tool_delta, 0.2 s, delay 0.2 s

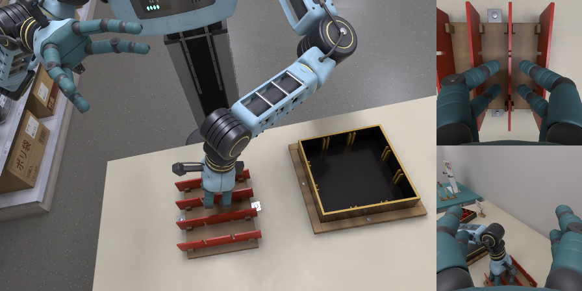R -210 264 343, 83 7 -55, -55 -2 -84, 112, tips 19 -66 131, 19 66 131, -19 66 131, -19 -66 131. L -126 625 305, -28 96 -3, -11 0 99, 22, tips 19 20 131, 19 -19 131, -19 -19 131, -19 19 131. Camera 687, -15 81 57, 98 18 0

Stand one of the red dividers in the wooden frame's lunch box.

R500500500 L497500511501500500501t500500500i500500500m500500500r500500500
